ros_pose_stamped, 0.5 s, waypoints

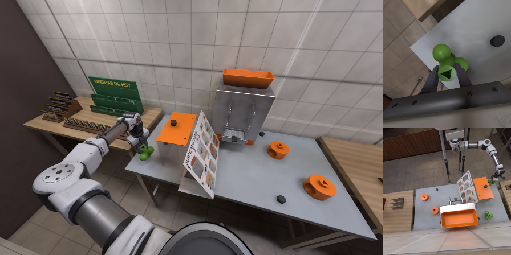R 668 427 121, 1 0 -100, 92 -39 0, 39. Base. Camera 252 21 718, 74 19 -65, 24 -97 0
pose: {position: {x: 0.6683, y: 0.4271, z: 0.1207}, orientation: {x: 0.834, y: 0.552, z: 0.002, w: 0.001}}
gripper: {position: 0.0393}
base: {forward: 0.0000, left: 0.0000, turn_left: 0.000}

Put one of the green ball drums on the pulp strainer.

pose: {position: {x: 0.6776, y: 0.3906, z: 0.3184}, orientation: {x: 0.839, y: 0.541, z: 0.049, w: 0.038}}
gripper: {position: 0.0283}
